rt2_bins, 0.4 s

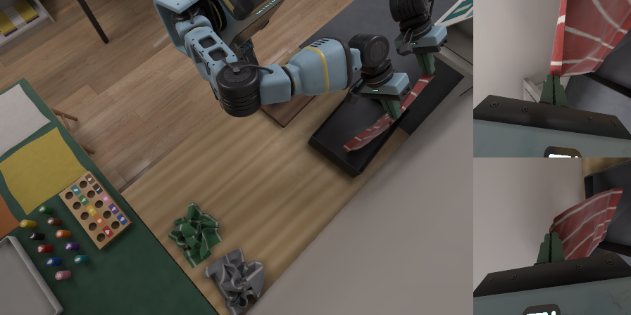R 649 -48 339, 72 13 -68, -69 5 -72, 2. L 635 139 340, 72 12 -68, -69 5 -72, 2. Base. Camera 607 -602 1004, -23 23 -94, 70 71 0

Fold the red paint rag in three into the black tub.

0 131 128 134 128 126 128 247 131 128 134 128 127 128 255 128 128 128
